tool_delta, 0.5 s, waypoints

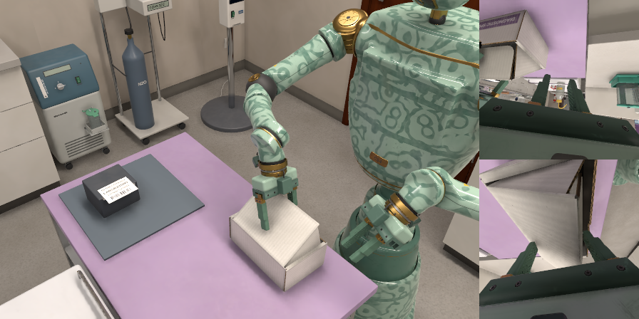R 93 795 762, 13 92 -37, 78 14 61, 86. L 239 748 621, -69 70 -20, 24 -5 -97, 33. Base. Camera 911, 0 62 78, 100 1 0

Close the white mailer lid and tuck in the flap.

R508519518487501505505 L474529486517530512503 B500500500
